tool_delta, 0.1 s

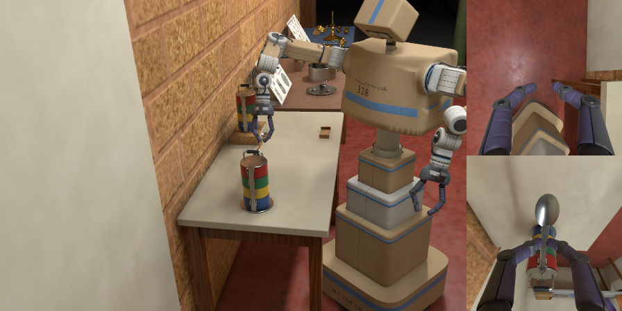R 52 775 1717, -9 93 -35, 97 0 -24, 4, tips 0 -10 146, 0 11 146. L 546 861 1255, -33 90 -28, -94 -28 21, 25, tips 0 21 145, 0 -20 146. Base. Camera 1722, -4 44 90, 100 9 0

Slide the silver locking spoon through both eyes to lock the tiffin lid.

R480500508500500500496t500513494i500480491 L500500500500500500501t500501500i500500500
